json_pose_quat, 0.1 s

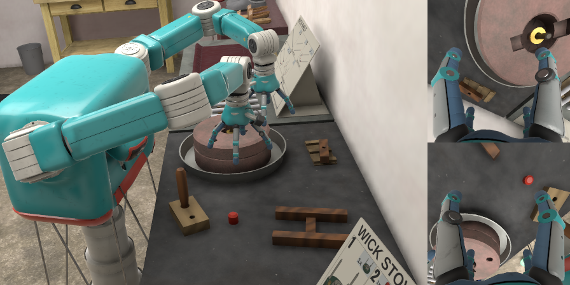R 388 103 161, -1 0 -100, -100 -5 1, 126, tips 0 -79 120, 78 0 120, 0 79 120, -78 0 120. L 433 323 159, 1 0 -100, -100 -4 -1, 126, tips 0 79 120, 79 0 119, 0 -79 120, -78 0 120. Base. Camera 607 -1012 785, -22 85 -47, 97 21 -8
{"right": {"position": [0.388, 0.103, 0.161], "rotation": [0.002, 0.723, -0.691, -0.002], "gripper": 0.126, "thumb": [0.000, -0.079, 0.120], "index": [0.078, 0.000, 0.120], "middle": [0.000, 0.079, 0.120], "ring": [-0.078, 0.000, 0.120]}, "left": {"position": [0.433, 0.323, 0.159], "rotation": [0.004, -0.721, 0.693, -0.002], "gripper": 0.126, "thumb": [0.000, 0.079, 0.120], "index": [0.079, 0.000, 0.119], "middle": [0.000, -0.079, 0.120], "ring": [-0.078, 0.000, 0.120]}, "base": [0.000, 0.000, 0.000]}

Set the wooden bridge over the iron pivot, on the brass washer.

{"right": {"position": [0.389, 0.103, 0.160], "middle": [0.000, 0.079, 0.119]}, "left": {"position": [0.440, 0.324, 0.156], "rotation": [0.004, -0.736, 0.677, -0.001], "thumb": [0.000, 0.072, 0.123], "index": [0.073, 0.000, 0.123], "middle": [0.000, -0.071, 0.123], "ring": [-0.072, 0.000, 0.123]}, "base": [-0.002, 0.000, -0.002]}
